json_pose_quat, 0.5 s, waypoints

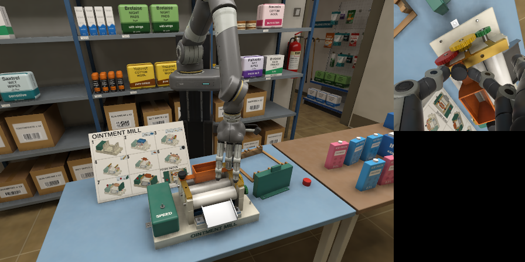R 534 216 196, 0 0 -100, 99 -12 0, 30, tips 0 -28 176, 30 95 176, 0 25 178, -30 97 176. Base. Camera 1247 192 664, -89 -13 -43, -13 99 -3
{"arm": {"position": [0.534, 0.216, 0.196], "rotation": [0.002, 0.748, 0.663, 0.001], "gripper": 0.030, "thumb": [0.000, -0.028, 0.176], "index": [0.030, 0.095, 0.176], "middle": [0.000, 0.025, 0.178], "ring": [-0.030, 0.097, 0.176]}, "base": [0.000, 0.000, 0.000]}

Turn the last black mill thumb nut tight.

{"arm": {"position": [0.534, 0.215, 0.207], "rotation": [-0.001, 0.314, 0.949, 0.000], "gripper": 0.040, "thumb": [0.000, -0.033, 0.176], "index": [0.030, 0.123, 0.158], "middle": [0.000, 0.031, 0.178], "ring": [-0.030, 0.123, 0.159]}}
